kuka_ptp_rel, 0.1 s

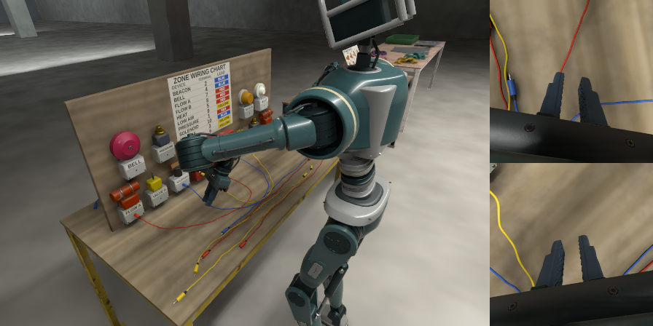R joints 84 47 -122 118 -142 75 -57, 425 -252 93, 41 -28 -87, -55 -83 1, 20. L joints 78 44 -112 109 -130 88 -38, 424 277 92, 20 46 -87, 91 -40 0, 20. Torso joints 489. Base. Camera -206 844 744, 53 -68 -51, -80 -60 -3

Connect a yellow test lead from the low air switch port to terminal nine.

R: PTP_REL {A1 -0.94, A2 0.57, A3 -0.71, A4 1.70, A5 -1.33, A6 1.49, A7 3.36}
L: PTP_REL {A1 -0.60, A2 1.72, A3 0.19, A4 0.01, A5 0.83, A6 0.50, A7 2.54}
